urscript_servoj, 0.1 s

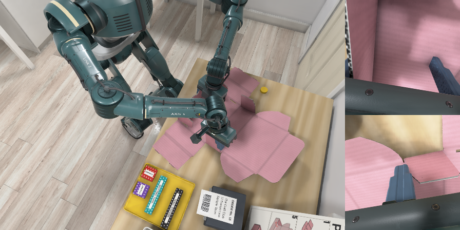R joints 88 19 -99 63 81 -70 -41, 631 -116 72, 28 -1 -96, -96 2 -28, 0. L joints 77 19 -92 86 80 -78 -24, 471 26 15, 1 -9 -100, 100 -3 1, 92. Torso joints 296. Base. Camera 722 -426 865, -34 32 -88, 74 67 -4
servoj([1.5424, 0.3232, -1.7360, 1.1071, 1.4094, -1.2131, -0.7077]) # right
rq_move(255) # right
servoj([1.3402, 0.3362, -1.6062, 1.5042, 1.3881, -1.3615, -0.4201]) # left
rq_move(41) # left
set_torso([0.296])
set_base([0.000, 0.000, 0.0000])

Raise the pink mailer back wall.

servoj([1.5840, 0.3792, -1.7455, 1.2492, 1.4173, -1.2495, -0.6308]) # right
rq_move(254) # right
servoj([1.3241, 0.3242, -1.6057, 1.4610, 1.4184, -1.3635, -0.4602]) # left
rq_move(43) # left
set_torso([0.295])
set_base([0.000, 0.000, -0.0001])
